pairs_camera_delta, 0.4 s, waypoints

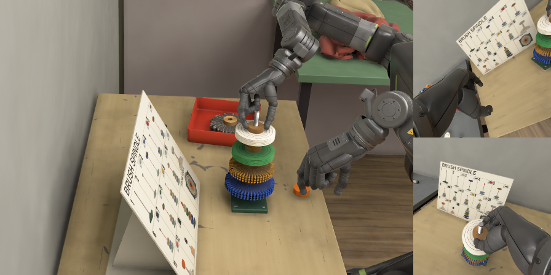R 117 -33 1637, -2 100 2, -100 -2 -7, 21, tips 15 22 124, 15 71 125, 6 45 63, -10 43 56, -22 42 51. L 228 104 1379, -6 85 52, 100 2 7, 36, tips 15 -12 124, 15 -81 125, 6 -44 74, -10 -40 66, -22 -39 59. Base. Camera 1027, 6 -86 -51

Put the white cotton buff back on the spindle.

R: position x=+0 y=+5 z=+4 rotation rx=+0.3 ry=-0.2 rz=+0.1 grip=-15 thumb thumb_x=+1 thumb_y=+16 thumb_z=-3 index index_x=+2 index_y=-16 index_z=-4 middle middle_x=+0 middle_y=+0 middle_z=+0 ring ring_x=+0 ring_y=-1 ring_z=+0 little little_x=+1 little_y=+0 little_z=+0 | L: position x=+0 y=+0 z=+0 rotation rx=+0.0 ry=-0.2 rz=+0.2 grip=-1 thumb thumb_x=+0 thumb_y=+0 thumb_z=+0 index index_x=+0 index_y=+1 index_z=+0 middle middle_x=+0 middle_y=+0 middle_z=-1 ring ring_x=+0 ring_y=+0 ring_z=-1 little little_x=+0 little_y=-1 little_z=+0 | base forward=+0 left=+0 turn_left=+0.0
